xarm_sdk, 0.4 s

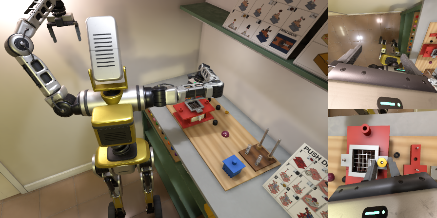R 307 -466 134, -25 43 -86, 87 50 0, 32. L 343 212 567, 0 0 -100, 0 -100 0, 110. Base. Camera -737 -117 987, 74 -12 -66, -16 -99 0
right.set_servo_cartesian([307.0, -466.4, 134.4, -179.8, -30.2, 119.8])
right.set_gripper_position(246)
left.set_servo_cartesian([343.1, 211.7, 566.8, 180.0, 0.1, 0.1])
left.set_gripper_position(850)
base.move(0.0, 0.0, 0.0)

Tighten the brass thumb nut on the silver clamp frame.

right.set_servo_cartesian([307.1, -466.8, 146.0, -179.9, -29.8, 120.3])
right.set_gripper_position(277)
left.set_servo_cartesian([343.0, 211.7, 566.8, 180.0, 0.1, 0.1])
